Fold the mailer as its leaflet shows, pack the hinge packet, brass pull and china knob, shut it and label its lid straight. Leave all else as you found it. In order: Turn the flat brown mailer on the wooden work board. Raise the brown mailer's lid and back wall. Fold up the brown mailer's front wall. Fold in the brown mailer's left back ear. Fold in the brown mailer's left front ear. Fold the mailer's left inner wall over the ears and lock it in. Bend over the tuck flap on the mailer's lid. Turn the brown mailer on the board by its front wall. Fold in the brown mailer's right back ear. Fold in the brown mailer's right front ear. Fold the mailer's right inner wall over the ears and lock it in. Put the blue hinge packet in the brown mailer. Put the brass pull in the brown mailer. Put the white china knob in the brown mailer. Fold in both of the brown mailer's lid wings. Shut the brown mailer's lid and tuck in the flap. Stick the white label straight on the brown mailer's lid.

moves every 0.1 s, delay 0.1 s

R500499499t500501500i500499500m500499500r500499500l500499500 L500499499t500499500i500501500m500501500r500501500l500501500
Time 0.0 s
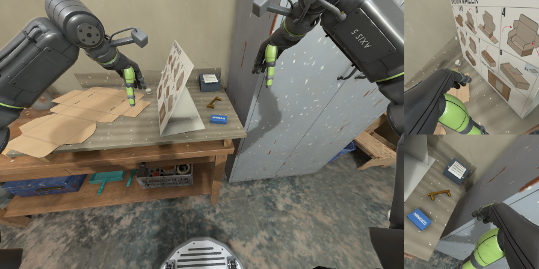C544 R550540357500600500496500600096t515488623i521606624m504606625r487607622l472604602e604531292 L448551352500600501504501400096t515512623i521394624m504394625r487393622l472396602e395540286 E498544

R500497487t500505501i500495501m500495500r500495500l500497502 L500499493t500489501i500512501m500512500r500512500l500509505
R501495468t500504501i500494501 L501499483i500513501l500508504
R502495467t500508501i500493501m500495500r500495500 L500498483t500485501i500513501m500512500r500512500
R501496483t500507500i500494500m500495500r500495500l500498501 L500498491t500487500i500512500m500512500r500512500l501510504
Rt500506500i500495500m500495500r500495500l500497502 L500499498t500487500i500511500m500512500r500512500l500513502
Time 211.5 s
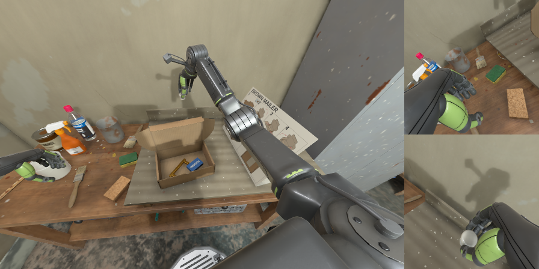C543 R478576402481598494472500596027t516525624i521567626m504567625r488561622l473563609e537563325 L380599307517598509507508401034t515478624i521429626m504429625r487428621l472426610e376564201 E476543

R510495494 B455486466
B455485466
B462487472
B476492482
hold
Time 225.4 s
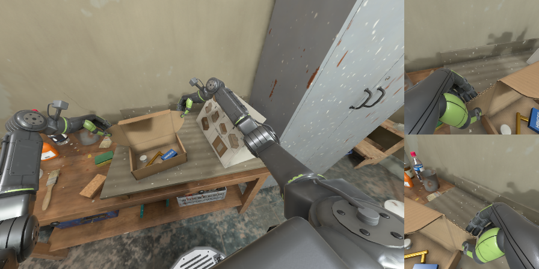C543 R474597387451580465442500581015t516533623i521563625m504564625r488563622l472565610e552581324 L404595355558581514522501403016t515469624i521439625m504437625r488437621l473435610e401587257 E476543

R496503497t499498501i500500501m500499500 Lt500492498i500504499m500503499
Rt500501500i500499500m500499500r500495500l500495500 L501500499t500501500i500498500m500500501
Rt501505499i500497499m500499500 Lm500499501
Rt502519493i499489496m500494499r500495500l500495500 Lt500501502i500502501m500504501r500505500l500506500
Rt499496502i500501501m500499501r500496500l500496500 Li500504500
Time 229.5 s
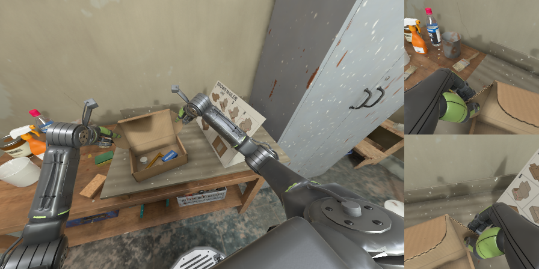C543 R471598379436577509527511596000t516541623i522554624m505552624r487549621l472552610e553597316 L412596351535577553590488458000t516460624i521447626m505449625r487453621l472451609e412603252 E476543

R494500492498518503500 L510499499501482497500e511500509
R494500492498518503500 L510499500501481496500e510498511
R493500492498518503500 L510499500501481496500
R493501492498518503500e479500498 L511499500502482496500
R493501492499518504500 L511500500503483496500
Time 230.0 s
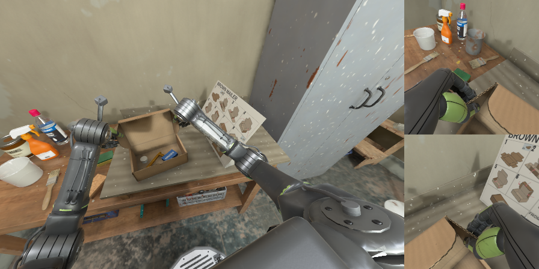C543 R469598376439575528557516581000t516540623i522554624m505553625r487549621l472552610e543598314 L415596351518575563598484491000t516461624i521447625m505449625r487452621l472451609e419603258 E476543

R494503489503516506500 L511502498507484498500
R497506486507514508500 L512504494511486500500
R500508483510510509500 L513506490514490501500
R501510483513506510500 L512508488517494503500
R502512483515502510500 L511510487518497504500i498519491m500509496
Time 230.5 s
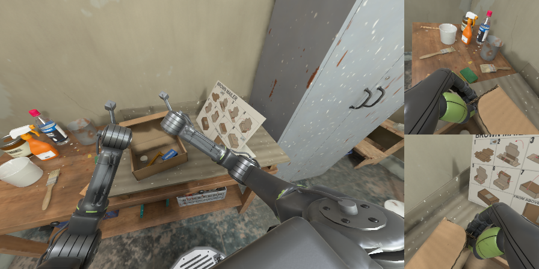C543 R469600372442563551574515565000t516540623i522554624m505553625r487550621l472552610e542606308 L419598348499564577598485513000t515461624i521448625m505448625r487451622l472451609e426611253 E476543

R502513484516500510500e523520481 L510512487518499505500e499521468
R502515485516500509500e524518482 L509513488519500506500e496519466
R502516486516499509500 L509514489519502506500
R502517486516498509500 L508515490519502506500
R502517487516498509500 L508516490519502506500
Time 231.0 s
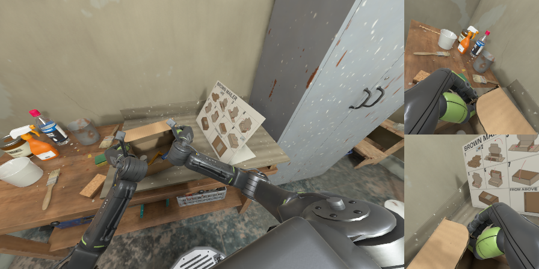C543 R472606366436535568574506567000t516540623i522554624m505553625r487550621l472552610e554616298 L422604342490536593599494513000t515461624i523448625m505448625r487451622l472451609e425621236 E476543

R501518488516498509500 L508516491518502506500
R501517489515498508500 L508516492517503505500
R499511491510498505500 L507510495511503503500
R497505495 L505503498505503500500r502507497
Rt502528486i498486493m500487493r501497499 L504500500
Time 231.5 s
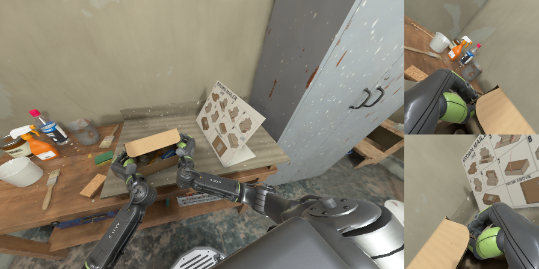C543 R474612362433510574574498567000t516540623i522554624m505553625r487550621l473552609e559620291 L423610338487511599599502512000t515461624i523448626m505448625r487451622l472451609e425624227 E476543

hold
Rt501521490i499489495m501490495r501498499
R498501498t501507498i501496499m503496499r500499500e500503494 L503499500
R499501498t501499500i502501500m502501500r500501500l500501500e500504492 L502499500
R499501498499498501500t500497500i501503500m500503500r499503500l499502500e501503495
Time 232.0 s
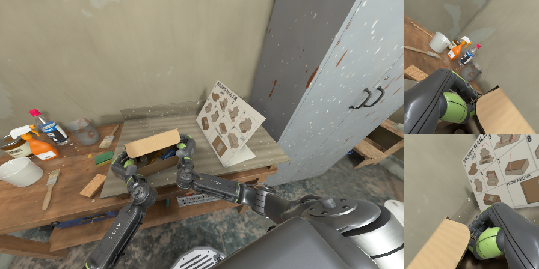C543 R474612362433510574574498568000t516539623i520555624m504553625r488550621l474552610e558621289 L423610338488511599599502512000t515461624i523448625m505448625r487450622l472451609e425624226 E476543

Rt500496500i501504500m500505500r500504500l500503500 L502499500
Rr500504500l499504500
R500500499r500503500l500503500
Ri500501500m501502500l499503500
hold
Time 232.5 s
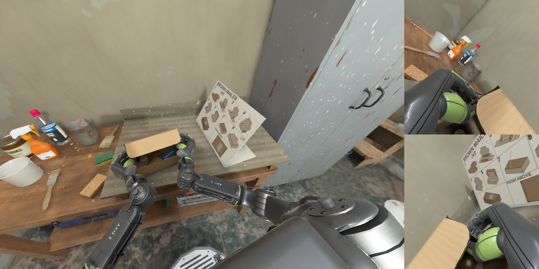C543 R473612362432510573573499568008t516535623i522559624m504558625r487555621l474556609e559621289 L423610338488511599599502512000t515461624i523448625m505448625r487450622l472451609e425624226 E476543

L502499499t505466482m500508496r502508496
R501499496t500493500i500508500m500508500r499514501l499511500
R507498484t500492501i500511501r499516500
R512496475500499499500t499495500m499505500r500510499l500507500 Lr501507497
R516491477500496497500t499498501i499502501r501502500l499503500
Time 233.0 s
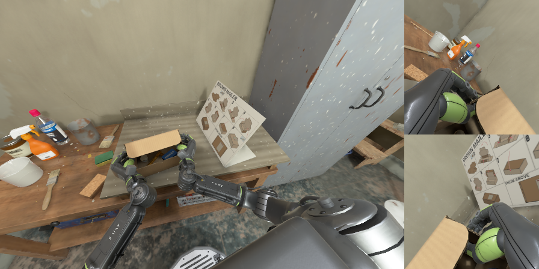C543 R475612357432510572573499569023t516529624i522568625m505566625r486568621l473567609e562622285 L424610338489510599599502511000t516462624i523449625m505449625r488451621l472451609e425624226 E476543

R517486485499492494500i499496500r501498500e531491504 Lm499506497r501506497
R515483497498489490500r501498501e534483515
R512482506497487488500i500497500r500498500e533477521
R510481509497486488500e532473523
R510480509498486488500t501503499e530469523
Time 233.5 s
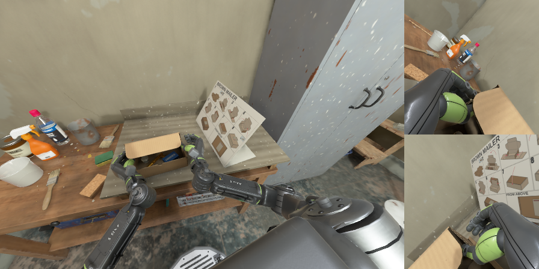C543 R482605354422524558558492581026t514524625i521566625m504566625r487567622l472568609e579613293 L424610338490510599600501510000t516462624i523449625m503449625r488451621l472451609e424624226 E476543

R509481508499486488500e529467522 Lt504465482m501505498
R508481508499486488500t501510498e526464521
R507481507500486487500t500514497
R507481507500487487500t500518497
R505482507500487487500t498521496 Lm500503499r501502499
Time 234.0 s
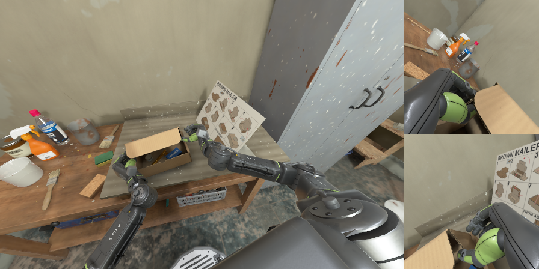C543 R484598356417544535531483594035t517516626i521565625m504566625r487566621l472568609e590596303 L426610339491510599600500509000t517463625i523450625m504451624r488454620l472451609e425624226 E476543

R504482506501486488500t497523495 Li497516492m501507497r500500501
R503482505502486488500t496524494
R501482505502486487500t495525494 Lm501506496
R499482505503485487500t493525493 Lr500501499
R497483504503485488500t492523493
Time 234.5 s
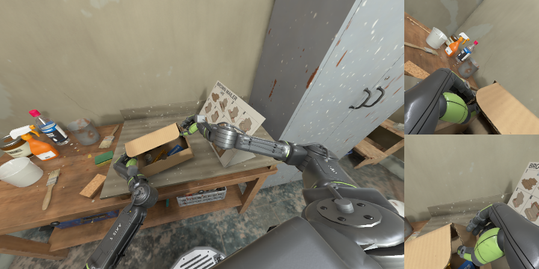C543 R481592356423562514500478598026t520524625i521565625m504566625r487566621l472568609e592582311 L426610339492509599600500508000t517464625i519450625m505453623r488455620l472451609e425624226 E476543

R495484503504486489500t491521493 Li500516492
R491485501504485489500
R482490496504484489500t500493503 Lt502467483i500519490m500508495
R478492494505484490500t503485505e484483515
R477493492505484491500t503485505
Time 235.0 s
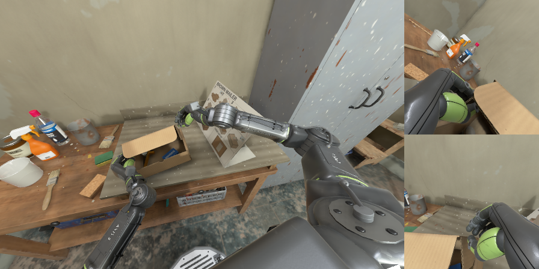C543 R475586356435576500468474591009t512541621i521565625m504566625r487566621l472568609e587571318 L423610338490510599599501510000t517461624i520448625m504451624r488454620l472451609e424624226 E476543

R474495489505484491500t504488503
R471497487506484492500t507492502 Lt503469484i500523489m501510494
R469499486507484493500t509496501 Lt502471485
R467501484507484495500t513503501
R467504482507483497500t516510501 Li500524489
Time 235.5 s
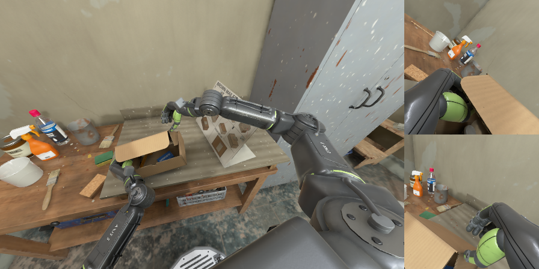C543 R464583351450586492439471574036t504514624i521565625m504566625r487566621l472568609e576565325 L421611338488510599599501512000t519458624i519443626m504450624r488455619l473450610e424624226 E476543

R469507481508483499500t519519500 Lt501469483i500524490m501507496
R473509482507486501500t523528499 Ll499504498
R480510486504493503500t526537498
Rt528545497
Rt530551494 Li500525489l497505499
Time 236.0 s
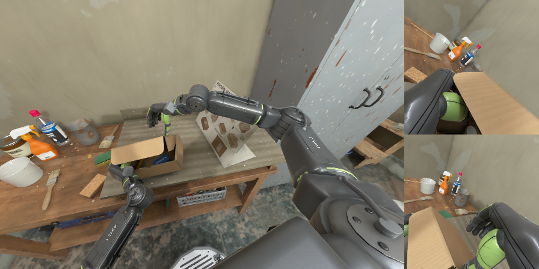C543 R456582346457590491421468553052t502498623i521565625m504566625r487566621l472568609e570563327 L420611338488511599599503512000t520457623i519441627m505450624r488455619l476446610e423624225 E476543

Rt530556491
R487511494t530557489
Rt528555487
hold
Rt524549486
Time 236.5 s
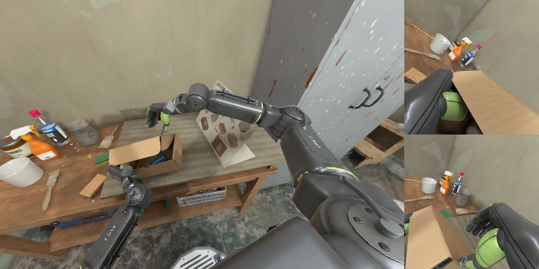C543 R456582346458590490421469552041t512509625i521565625m504566625r487566621l472568609e569563327 L419611338487512598599503513000t522455623i519439627m505450624r488455619l476446610e422624225 E476543

hold
hold
Rt519543487
Rt518542487
Rt517541487
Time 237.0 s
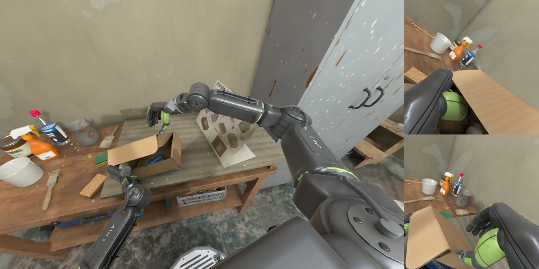C543 R456581346457590490421468552035t516515625i521565625m504566625r487566621l472568609e570563327 L419611337488511599599502512000t523453622i519438628m505449625r488456619l477447610e422624225 E476543

Rt516540488
hold
R489516494t516539489
R492515495t515539489
R494514496500502504500
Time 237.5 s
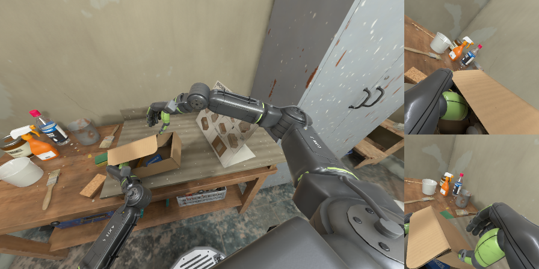C543 R457581346457590490421468552033t517517625i521565625m504566625r487566621l472568609e571563327 L419611337488512599599502512000t523453622i519438628m505449625r488456619l477447610e422624225 E476543

R496513496t514536490
R497512497t513534490
R498510498t511532490
R499508498t510530491
R499507498t508528491
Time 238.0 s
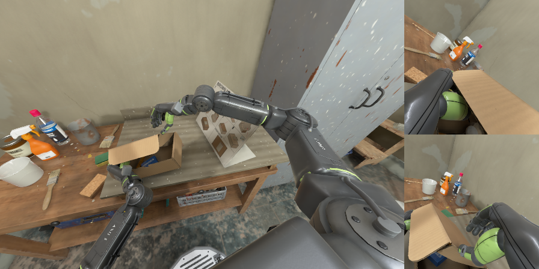C543 R461583346456589489421467553025t520526625i521565625m504566625r487566621l472568609e575564325 L420611338487512598599501513000t523453622i519438628m505449625r488456619l476449610e423624226 E476543

R500507499t506526492
R501508501t505524492
R500509502t504522493e504503498
R499510502t503520493
R499510503t502519494
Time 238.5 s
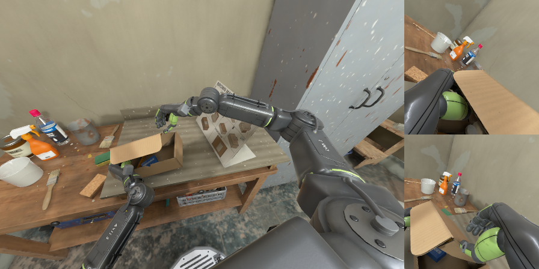C543 R464585348455589490422466553019t520532624i521565625m504566625r487566621l472568609e579564324 L421611338487512598599501513000t523453622i520438628m505448625r488456619l476450609e424624226 E476543

R499511503t502518494
R498511503t502516495
R498510503t502515495
R498510502t503513496
R498510502t503512496
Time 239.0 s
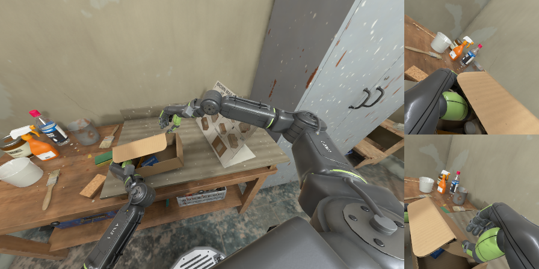C543 R466588350454588490422466553017t516533623i521565625m504566625r487566621l472568609e580566323 L421611338487512598599501513000t523454622i521439628m505447625r488456619l476452609e424624226 E476543

R497508501t504511497
Rt504510497
Rt504509498
Rt505509498 Lt498473484i498526489m500512495l495499501
Rt505508498
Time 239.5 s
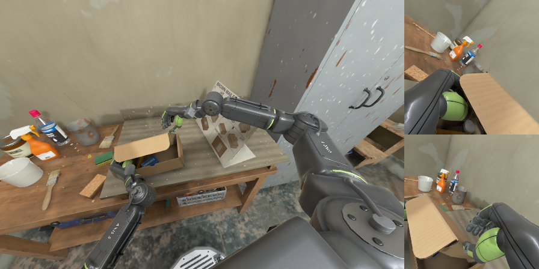C543 R467589352454588490423466553019t514532624i521565625m504566625r487566621l472568609e581566323 L422611338487512598599501513000t522455623i521440627m505447625r488456619l476452609e424624226 E476543

hold
Rt508509498
Lt498471483
Rt510511498
hold
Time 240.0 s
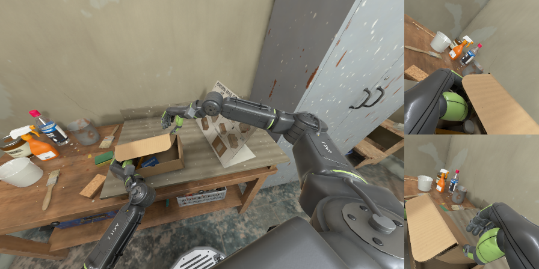C543 R467589352455589491423466553023t512527624i521565625m504566625r487566621l472568609e581566323 L422611338487512598599501513000t523455623i524440627m505448625r488456619l476452609e424624226 E476543

Rt511512498
R496504498
R498505500t511512497
R499506501t510513497 Lt499471483i495526489l496500500
R500506502
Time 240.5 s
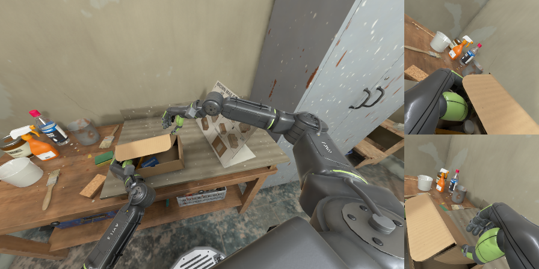C543 R468590353455589490423466553024t516527625i521565625m504566625r487566621l472568609e581566322 L422611338488512599599501512000t523455623i524441627m505448625r488456619l476452609e424624226 E476543

R500505503
R500505503
R500505503t504512497
R501504504t503512497
R501504504t502511497 Lt500471483i496524490l496498501
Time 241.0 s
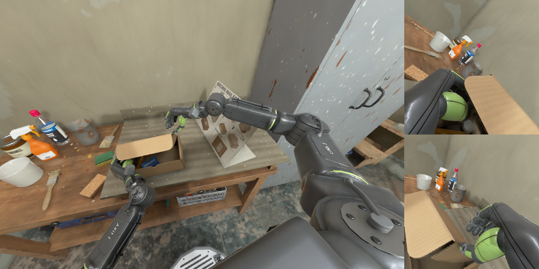C543 R470592355454588490423466553022t520529625i521565625m504566625r487566621l472568609e582567322 L422610338488512599599501512000t523456623i523442627m504448626r488455619l476453609e425624226 E476543

R500504505t501510497
R500504505t500509497
R500503504t500508498
R500504504t498502500
R501504505t496493502 Lt501467481i495519491m500508495l498501500
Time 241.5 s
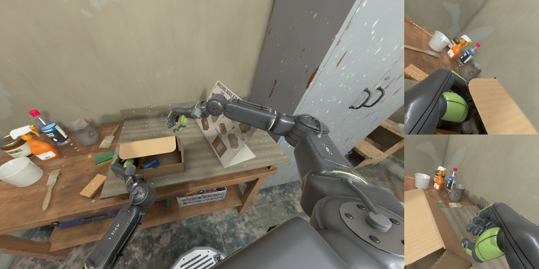C543 R471594359454588490423465554013t519537622i521565625m504566625r487566621l472568609e582568321 L424610338489511599599501511000t523458624i524445626m505449625r488454619l475451609e424624226 E476543

R501503505t496492502
R501503505t498493501 Li494521490l499501500
R501503505 Lt500466481i491522489m501508496
R501503505 Li493521490
R501503506 Lt502466480i498518492
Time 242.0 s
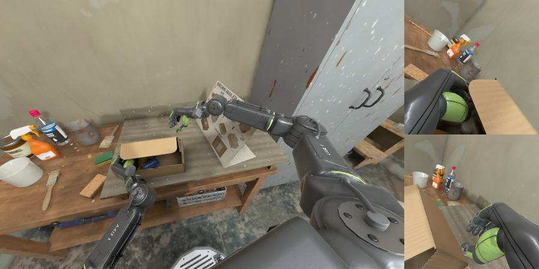C543 R472597362454588490423465554022t515528624i521565625m504566625r487566621l472568609e581570321 L424610338490511599599501510000t522458623i521445626m504449625r488454620l475452609e424624225 E476543

R501503505 Li499516493
R501502505 Lt502466481i497518492
R501502505 Lt501467482i493522490
R500502502 Lt501466480i497519491
Li499517492
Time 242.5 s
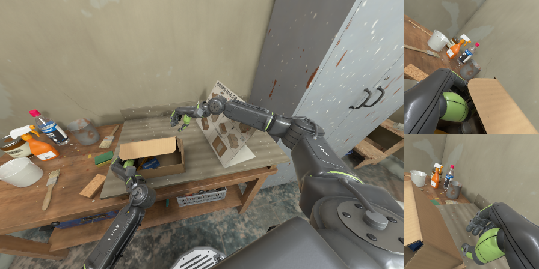C543 R473599366454588490423465554023t515528624i521565625m504566625r487566621l472568609e580571322 L424610338490510599599502510000t523458623i521445626m504449625r488454620l475452609e424624225 E476543

Li500516493
Li501514495
Li498518492
hold
hold
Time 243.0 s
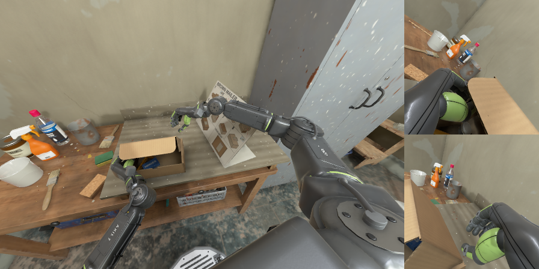C543 R473599366454588490423465554023t515528624i521565625m504566625r487566621l472568609e580571322 L424610338490511599599502510000t523458623i522445626m504449625r488454620l475452609e424624225 E476543

R499499499 Lt502467481r501502499
hold
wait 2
R514496499
R529494498t500505500i500495500m500496500r500495500l500495500 Lt501466480r500501499l500500499
R535493495501501499500
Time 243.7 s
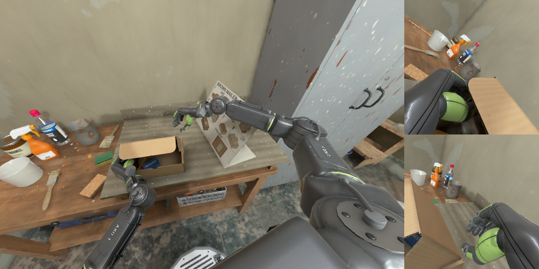C543 R479598366454588491423465554021t515529624i521564625m504565625r487565621l472567609e586570319 L424610338490511599599502510000t523458623i522445626m504449625r489454619l476452609e425624225 E476543

R532494490501501499500l500495500 L500498499
R525497480503502498500t500503499m500500501l500498500 L499495501497500499500l498498501
R518499470505504497500t501510497i500495498m500498499 L498492503493500498500e497497510
R512501464505505497500t500502500i500498500m499500500 L498490503492500498500r500501500l497499500
R508503462505505497500t500507498i500496499m500498499 L498490503491500498500
